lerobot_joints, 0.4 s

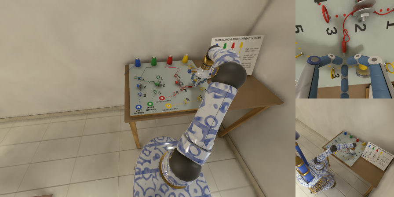R joints 40 43 15 68 -6 72 9, 551 -276 808, 1 7 -100, 81 -58 -3, 13, tips 0 -15 132, 12 7 133, -13 7 133. Torso joints 348. Base. Head -6 51. Camera 15 142 1366, 62 -7 -78, -11 -99 0
{"j1.pos": 39.6, "j2.pos": 42.9, "j3.pos": 15.2, "j4.pos": 67.6, "j5.pos": -6.4, "j6.pos": 72.0, "j7.pos": 9.3, "grip.pos": 9, "thumb_x.pos": 0.0, "thumb_y.pos": -14.6, "thumb_z.pos": 132.3, "index_x.pos": 12.3, "index_y.pos": 7.0, "index_z.pos": 132.7, "middle_x.pos": -12.5, "middle_y.pos": 7.1, "middle_z.pos": 132.6, "t1.pos": 347.9, "forward.pos": 0.0, "left.pos": 0.0, "turn_left.pos": 0.0, "pan.pos": -6.5, "tilt.pos": 51.4}

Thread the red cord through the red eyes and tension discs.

{"j1.pos": 39.7, "j2.pos": 43.4, "j3.pos": 15.2, "j4.pos": 69.0, "j5.pos": -6.7, "j6.pos": 70.2, "j7.pos": 8.4, "grip.pos": 9, "thumb_x.pos": 0.0, "thumb_y.pos": -15.3, "thumb_z.pos": 132.4, "index_x.pos": 11.9, "index_y.pos": 6.8, "index_z.pos": 132.1, "middle_x.pos": -12.8, "middle_y.pos": 7.2, "middle_z.pos": 132.5, "t1.pos": 347.8, "forward.pos": -0.2, "left.pos": 0.0, "turn_left.pos": 0.0, "pan.pos": -6.4, "tilt.pos": 51.4}
